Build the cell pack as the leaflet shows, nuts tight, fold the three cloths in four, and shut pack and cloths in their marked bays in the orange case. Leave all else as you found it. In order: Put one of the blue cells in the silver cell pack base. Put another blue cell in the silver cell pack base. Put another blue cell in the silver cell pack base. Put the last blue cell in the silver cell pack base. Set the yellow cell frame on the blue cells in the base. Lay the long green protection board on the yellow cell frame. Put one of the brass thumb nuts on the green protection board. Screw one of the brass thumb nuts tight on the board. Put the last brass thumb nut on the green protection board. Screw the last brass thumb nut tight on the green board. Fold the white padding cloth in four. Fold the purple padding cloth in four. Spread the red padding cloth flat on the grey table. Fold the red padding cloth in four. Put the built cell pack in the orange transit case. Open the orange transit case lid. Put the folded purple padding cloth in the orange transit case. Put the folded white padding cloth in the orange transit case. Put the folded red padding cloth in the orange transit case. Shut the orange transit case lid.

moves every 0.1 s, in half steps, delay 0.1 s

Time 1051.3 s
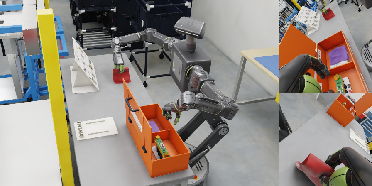C534 R472795763501600499528498404001t516541623i523557624m505557624r490543556l478542551e528743818 L549753564500600500556500417031t515476625i524431625m506430625r490460567l478461559e620736569

R503444491
R505446488
R505448488
R507450481
R510452476e491482497
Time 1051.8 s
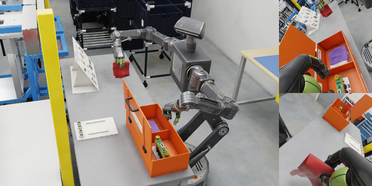C534 R473780759501600499528499404001t516541623i523557624m505557624r490543556l478542551e527741818 L549753564500600500556500417031t515476625i524431625m506430625r490460567l478461559e620736569

R511452474
R510452472
R510454472498498499500
R510456472
R512460469
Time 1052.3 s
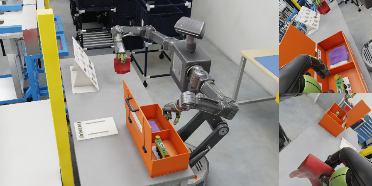C534 R475767751501600498529498404001t516541623i523557624m505557624r490543556l478542551e524737816 L549753564500600500556500417031t515476625i524431625m506430625r490460567l478461559e620736569

R514464464
R515472460498498501500
R516478456
R517484453
R517486451
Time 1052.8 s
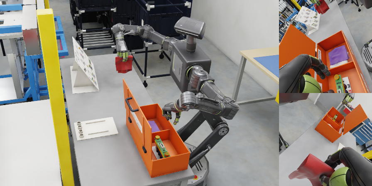C534 R479759740501600497530497405001t516541623i523557624m505557624r490543556l478542551e520735812 L549753564500600500556500417031t515476625i524431625m506430625r490460567l478461559e620736569

R517488451
R517488451498500499500
R517486451e479490479
R517486451e478486477
R518488451e478492477
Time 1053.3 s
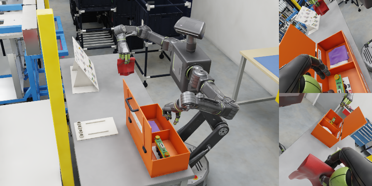C534 R483756726502600497530496405001t516541623i523557624m505557624r490543556l478542551e514734807 L549753564500600500556500417031t515476625i524431625m506430625r490460567l478461559e620736569

R518488451498498501500e478494475
R517488453e477490472
R517486453e476492470
R517486451e479488473
R517486451
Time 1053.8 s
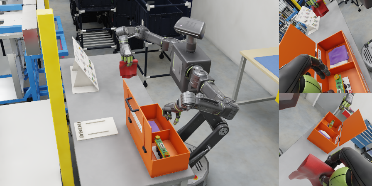C534 R488753711502600496531496405001t516541623i523557624m505557624r490543556l478542551e507731800 L549753564500600500556500417031t515476625i524431625m506430625r490460567l478461559e620737569

R517488453498500499500
R519488452
R519486452
R517486451
R517486451498500501500
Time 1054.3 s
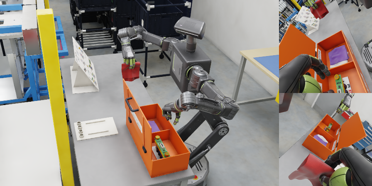C534 R492750697502600496531495405001t516541623i523557624m505557624r490543556l478542551e501728790 L549753564500600500556500417031t515476625i524431625m506430625r490460567l478461559e620736569

R517486453
R517486453498498501500e486478460
R518486451e485482458
R519488452e486484454
R517488453
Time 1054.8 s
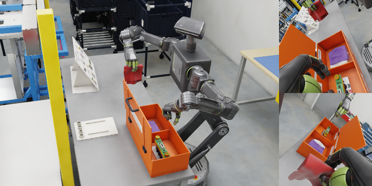C534 R497747682502600495532495405001t516541623i523557624m505557624r490543556l478542551e496724779 L549753564500600500556500417031t515476625i524431625m506430625r490460567l478461559e620736569

R514488458498500501500
R513488467
R510492478
R507494488
hold
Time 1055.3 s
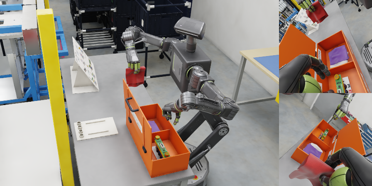C534 R500744672502600495532494405001t516541623i523557624m505557624r490543556l478542551e494721769 L549753564500600500556500417031t515476625i524431625m506430625r490460567l478461559e620737569

R502498501
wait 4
R504498505
hold
hold
hold
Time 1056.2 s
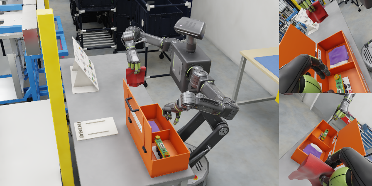C534 R500744672502600494532494405001t516541623i523557624m505557624r490543556l478542551e494721768 L549753564500600500556500417031t515476625i524431625m506430625r490460567l478461559e620737569

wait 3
R503498497
R505498490498500499500
R510498478
R515496468498500499500
R517496459496500499500
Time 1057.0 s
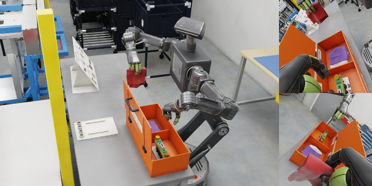C534 R502744668503600493532493406001t516541623i523557624m505557624r490543556l478542551e493721766 L549753564500600500556500417031t515476625i524431625m506430625r490460567l478461559e620737569

R520498454496500499500e497490461
R521498452496500499500e498488459
R521496452494500500500e498492459
R520496450494500500500
R519498452496500499500
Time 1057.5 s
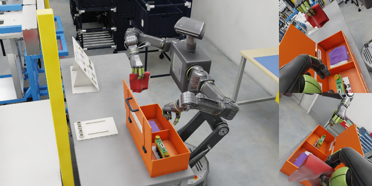C534 R507744654504599489532489406001t516542623i523557624m505557624r490543556l478542551e493719755 L549753564500600500556500417031t515476625i524431625m506430625r490460567l478461559e620737569

R519498452495500497500
R521498452493500498500
R519500452494502500500
R519502452494502500500
R519504452493500498500e506498458
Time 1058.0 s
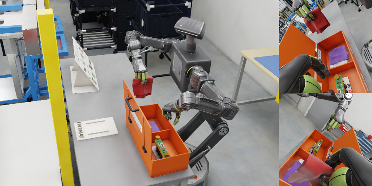C534 R512744640505599485531484406001t516542623i523557624m505557624r490543556l478542551e493719743 L549753564500600500556500417031t515476625i524431625m506430625r490460567l478461559e620736569

R522506454493500498500
R522506454493500498500
R519508452491500498500
R519508452491500498500
R520508454493500498500
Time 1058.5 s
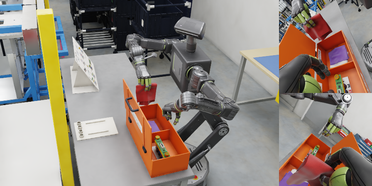C534 R517747625507597479531478408001t516542623i523557624m505557624r490543556l478542551e494720732 L549753564500600500556500417031t515476625i524431625m506430625r490460567l478461559e620737569

R519508459493500498500e512494465
R515506466493500498500e513482473
R510500478e511484480
R509500487496500499500e508490485
hold
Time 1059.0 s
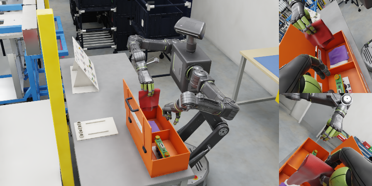C534 R520749615509596474531473409000t516542623i523557624m505557624r490543556l478542551e497719724 L549753564500600500556500417031t515476625i524431625m506430625r490460567l478461559e620736569

hold
hold
hold
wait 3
R502500501
R503506497498500501500
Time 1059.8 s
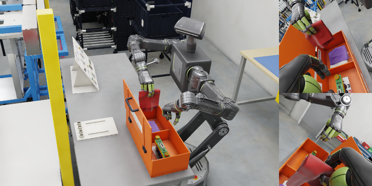C534 R521749615509596473531472409000t516542623i523557624m505557624r490543556l478542551e497718724 L549753564500600500556500417031t515476625i524431625m506430625r490460567l478461559e620737569

R504514493496500499500
R505520490493500498500
R507526488491500497500
R508530485491500497500
R508532485491500497500
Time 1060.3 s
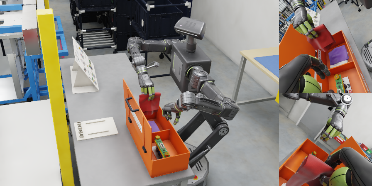C534 R521754611511594469530467410000t516542623i523557624m505557624r490543556l478542551e497723723 L549753564500600500556500417031t515476625i524431625m506430625r490460567l478461559e620737569

R506534486491500497500
R505536488491500498500
R503536491493500498500
R506536492493500498500e502526491
R506536492493500498500
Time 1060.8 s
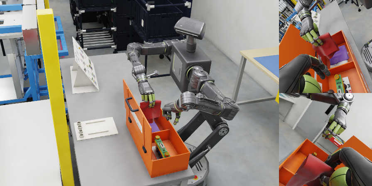C534 R523764607513591462529460413000t516542623i523557624m505557624r490543556l478542551e496732721 L549753564500600500556500417031t515476625i524431625m506430625r490460567l478461559e620737569

R506534492494500500500
R507534488496500499500
R507530483496500499500
R508526479
R511522476
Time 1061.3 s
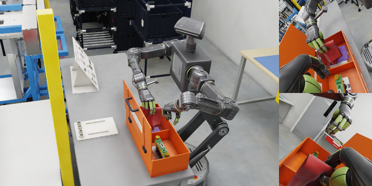C534 R524774603514589457529455415000t516542623i523557624m505557624r490543556l478542551e497740718 L549753564500600500556500417031t515476625i524431625m506430625r490460567l478461559e620736569

R513518473
R511514474
R508510479
R507508488
R506504494
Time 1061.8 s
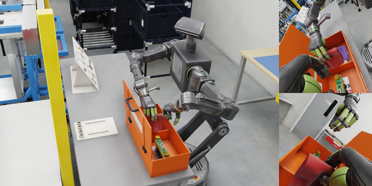C534 R526779595515589457529455416000t516542623i523557624m505557624r490543556l478542551e501745711 L549753564500600500556500417031t515476625i524431625m506430625r490460567l478461559e620736569

hold
R502498501
hold
hold
hold
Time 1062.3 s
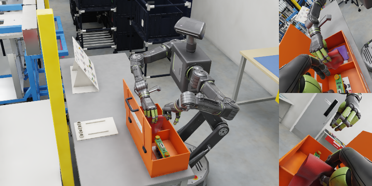C534 R527780594514589457529455416000t516542623i523557624m505557624r490543556l478542551e502746710 L549753564500600500556500417031t515476625i524431625m506430625r490460567l478461559e620736569

R501498504
R500500506
R498502509
R499506511
R498508513e497502505
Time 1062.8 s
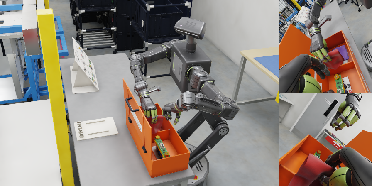C534 R527781594514589457529455416000t516542623i523557624m505557624r490543556l478542551e502746710 L549753564500600500556500417031t515476625i524431625m506430625r490460567l478461559e620736569

R498508515e496500507
R497506518e495502510
R497506518499500498500e495508512
R497506518
R497504518
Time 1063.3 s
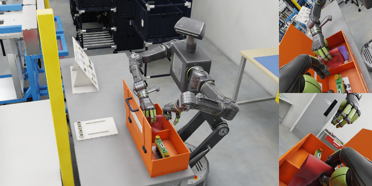C534 R525784598515589457528454416000t516542623i523557624m505557624r490543556l478542551e500747714 L549753564500600500556500417031t515476625i524431625m506430625r490460567l478461559e620737569

R497504518498500501500
R497504518
R498506520
R497506518
R496506516498500499500
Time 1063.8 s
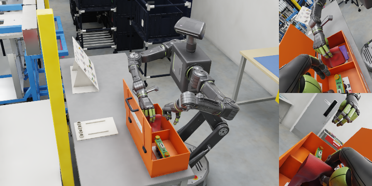C534 R524786602515589456528454416000t516542623i523557624m505557624r490543556l478542551e498748718 L549753564500600500556500417031t515476625i524431625m506430625r490460567l478461559e620736569

R498508513
R498510509
R502512506
R502512506498500501500
R501512504
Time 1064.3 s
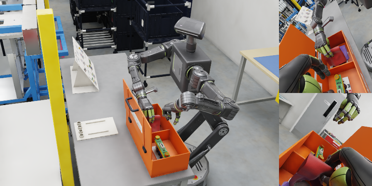C534 R523789604515588455528452417000t516542623i523557624m505557624r490543556l478542551e497751721 L549753564500600500556500417031t515476625i524431625m506430625r490460567l478461559e620736569

R501508504
R501502504
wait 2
R501498504
R500500506
R500500508
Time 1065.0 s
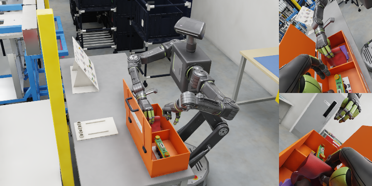C534 R523791605515588455528452417000t516542623i523557624m505557624r490543556l478542551e498754721 L549753564500600500556500417031t515476625i524431625m506430625r490460567l478461559e620736569

R499502511
R497502511502500499500
R498502513
R500500513502500501500
R499502511e501504502
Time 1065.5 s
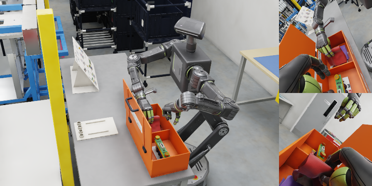C534 R522792607515588455528453416000t516542623i523557624m505557624r490543556l478542551e497754723 L549753564500600500556500417031t515476625i524431625m506430625r490460567l478461559e620736569

R499502511502500501500e501510504
R499502511
R497502511502500501500
R497502511502500501500
R500504513502500501500
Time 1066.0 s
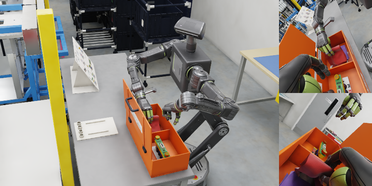C534 R521793610514589458528455415000t516542623i523557624m505557624r490543556l478542551e496755725 L549753564500600500556500417031t515476625i524431625m506430625r490460567l478461559e620737569

R499504511504500501500
R499502511504500501500
R499504511504500501500
R499504511505500503500
R498504509
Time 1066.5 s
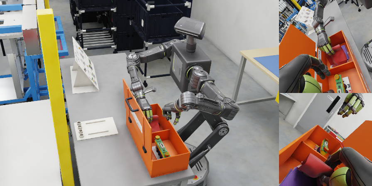C534 R521795612514591461529459414000t516542623i523557624m505557624r490543556l478542551e496754726 L549753564500600500556500417031t515476625i524431625m506430625r490460567l478461559e620737569

R498504509502500501500
R499506511504500501500
R499504511505500503500
R499504511505500503500
R498506509504500501500
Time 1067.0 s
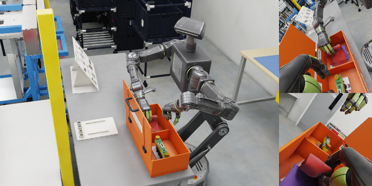C534 R520797614512593465529463412000t516542623i523557624m505557624r490543556l478542551e495752727 L549753564500600500556500417031t515476625i524431625m506430625r490460567l478461559e620737569

R500506508504500501500
R500506508505500503500
R500506508505500503500
R500504508505500503500
R498504509507500502500
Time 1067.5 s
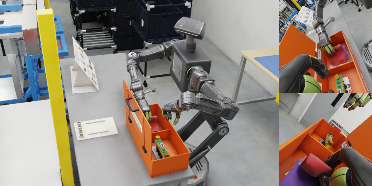C534 R519799616511595469530467410000t516542623i523557624m505557624r490543556l478542551e495751727 L549753564500600500556500417031t515476625i524431625m506430625r490460567l478461559e620737569

R500506508507500502500
R500508506507500502500
R500508506505500503500
R500506506505500503500e503504495
R500506508507500502500e503504491
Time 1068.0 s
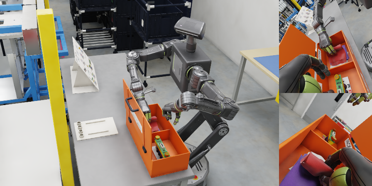C534 R519802618509596475531474409000t516542623i523557624m505557624r490543556l478542551e495750726 L549753564500600500556500417031t515476625i524431625m506430625r490460567l478461559e620737569

R500506506507500502500e504506493
R500506506505500503500e503504491
R502506506505500503500e504508493
R502504506505500503500e505512494
R501500504
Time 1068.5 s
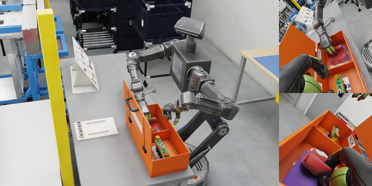C534 R518804619507598481531480407000t516542623i523557624m505557624r490543556l478542551e496751725 L549753564500600500556500417031t515476625i524431625m506430625r490460567l478461559e620736569

hold
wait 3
R501500502
R502504501502500501500e505512490
R502506499505500503500e507514489
R502508499507500502500e508510485
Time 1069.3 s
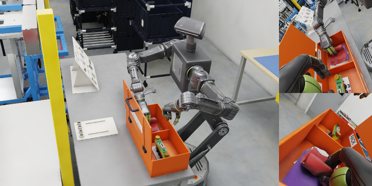C534 R518805619506598483531482407000t516542623i523557624m505557624r490543556l478542551e496753725 L549753564500600500556500417031t515476625i524431625m506430625r490460567l478461559e620736569

R502508499507500502500e508508485
R502508501505500503500e507510488
R502504501502500501500e505508490
Re504506493
hold
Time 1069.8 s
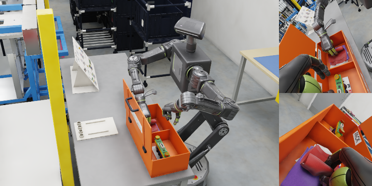C534 R518808619504599488531487406000t516542623i523557624m505557624r490543556l478542551e498756722 L549753564500600500556500417031t515476625i524431625m506430625r490460567l478461559e620737569

R501498502
hold
Rm500492497
R501498502502500501500t501509496i499495498m500495498r500499502l501499501
Rt499496500i500503500m501503500r500498506l501499503
Rt499488502i501507501m501508501l501498507
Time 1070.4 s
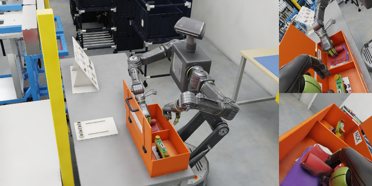C534 R518808619504599489532488406001t516541623i523557624m506557624r490543557l478541551e498756722 L549753564500600500556500417031t515476625i524431625m506430625r490460567l478461559e620737569

R503498503502500501500t499486502i501508501m501509501
Rt499487501i500508501m500509501r500500502l500499504
Rt500492500i500506500r500500502l500500502
R501496502502500499500t500494500i500505500m500505500l500500502
R501496502502500501500t500495500i500505500m500505500r500500502
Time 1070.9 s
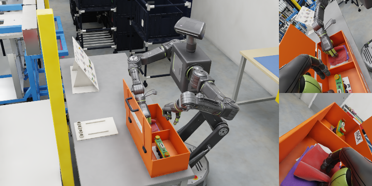C534 R518808619503600491532490406028t515525624i524568625m506568625r490541563l479539558e498755721 L549753564500600500556500417031t515476625i524431625m506430625r490460567l478461559e620737569

Rt500495500i500505500m500505500
R502498501502500501500t500494500i500506500m500506500
Rt500495500i500505500m500505500r500499501
hold
hold
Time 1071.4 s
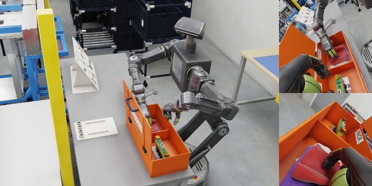C534 R518808619503600493532492405043t515518624i524576625m506576625r490541565l478539559e498754720 L549753564500600500556500417031t515476625i524431625m506430625r490460567l478461559e620737569

hold
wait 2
R503496503502500501500
R501496504505500503500
R501492504509500503500
R500490506511500503500
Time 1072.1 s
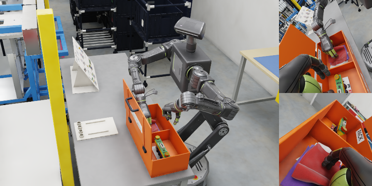C534 R518808619501600496532495405045t515517624i524577625m506577625r490540566l478539559e498754719 L549753564500600500556500417031t515476625i524431625m506430625r490460567l478461559e620737569

R500488506512500505500
R500488506512500505500
R500490506514500504500
R500490506514500506500e510488478
R498492509514500506500e510490478
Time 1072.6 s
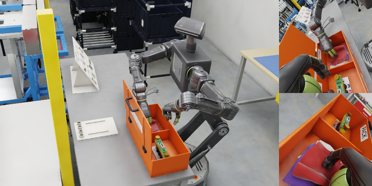C534 R518805621498600508532509406045t515517624i524577625m506577625r490540566l478539559e500749715 L549753564500600500556500417031t515476625i524431625m506430625r490460567l478461559e620737569

R499492511512500505500
R499494511512500505500
R499494511512500505500i500499500m500499500
R499494511514500504500
R498496509514500504500t500502500e513498479
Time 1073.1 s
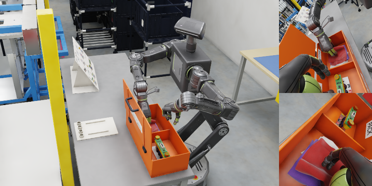C534 R517804624493598520531522407045t515517624i524577625m506577625r490540566l478539559e501745711 L549753564500600500556500417031t515476625i524431625m506430625r490460567l478461559e620736569

R499496511512500505500t501504500i500499500m500499500e511500480
R499496511512500505500t501511499i500496500m500496499r500500498l501500498
R497498511509500503500t500502500i500498500m500498500r499500500l501500500
R497500511509500503500t500507499i500495499m500495499r500500499l500500499
R497500511509500503500t500499500i500499500m500500501r500500501l500500501
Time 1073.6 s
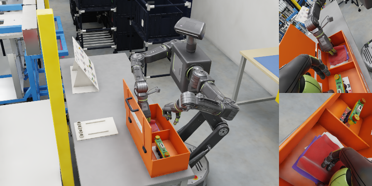C534 R516804626490594531530533410035t515523624i524573625m506574625r490540565l479539559e503744708 L549753564500600500556500417031t515476625i524431625m506430625r490460567l478461559e620737569

R499500511509498503500t500505500i500497500m500498500l500500499
R499500511509498503500t500499501i500497501m500497501r500500501l500500501e509504489
R498500509505500503500t500504499i500498499m500496499l501500500e506506492
R500500506502502501500t500499500i500499500m500499500l500500501e505504494
Rt500499500m500499500
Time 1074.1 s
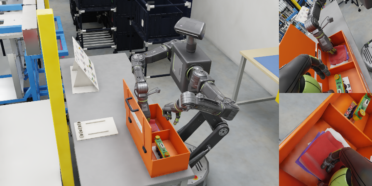C534 R515804629487592538529540413027t515527624i524569625m506569625r490540566l479539559e504744706 L549753564500600500556500417031t515476625i524431625m506430625r490460567l478461559e620737569

hold
R503498503
hold
R501494504
R502476499496500499500
R503456497488498495500t500499500
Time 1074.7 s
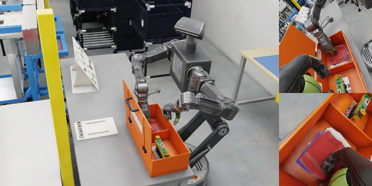C534 R515804629487591538529540413029t515525624i524569625m506569625r490540566l478539560e504744706 L549753564500600500556500417031t515476625i524431625m506430625r490460567l478461559e620737569

R502432499481498493500
R501416504477500492500m500501500
R502408506474502491500t500499500e478458538 Le499500498
R500412508474500491500t500498500i500502500m500502500e480442537
R498424515479500494500e483448541
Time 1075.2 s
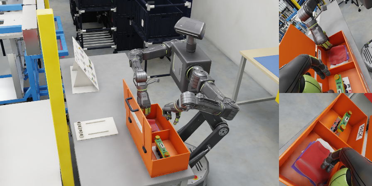C534 R515786628493597521531522408030t515524624i524569625m506570625r490540566l478539560e499737714 L549753564500600500556500417031t515476625i524431625m506430625r490460567l478461559e620737569

R497438524484502494500t500495500i500505500m500504500e484462544
R492456536488504495500t500496500e485464548
R487472548493506496500t500494500i500505500m500506500
R487478552495506497500
R488480550498506499500t500494500i500505500m500506500
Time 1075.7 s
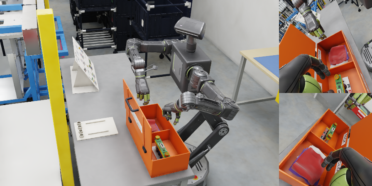C534 R513771635497600507529507405040t515519624i524575625m506574625r490540566l478539560e494726729 L549753564500600500556500417031t515476625i524431625m506430625r490460567l478461559e620737569

R488478550496506499500i500504500
R488478550495504497500t500494500i500506500m500506500
R488478552495506497500
R488480550496506499500t500494500i500506500m500505500
R486480550498506499500m500504500e499494551
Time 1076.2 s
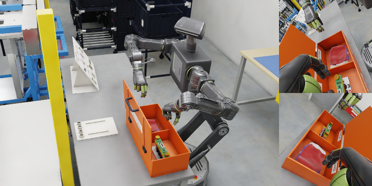C534 R510766648499600502524502403056t515511624i524582625m507583625r490540566l478539560e491726744 L549753564500600500556500417031t515476625i524431625m506430625r490460567l478461559e620737569

R486482550498506499500t500494500i500506500m500505500e501492552
R485484548498506499500m500504500e503492545
R485488548500508500500t500494500i500505500m500506500
R485488548502510499500i500504500
R485488548500508500500t500494500i500506500m500506500
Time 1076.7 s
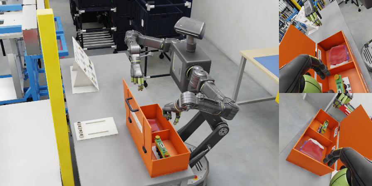C534 R505761661500600500518500402070t515504624i524590625m507590625r490540566l478539560e492724759 L549753564500600500556500417031t515476625i524431625m506430625r490460567l478461559e620737569

R483488549500508500500
R484488551502508499500t500494500i500506500m500506500
R485488548500508500500
R485488548500508500500t501494500i500505500m500506500
R483488549500508500500
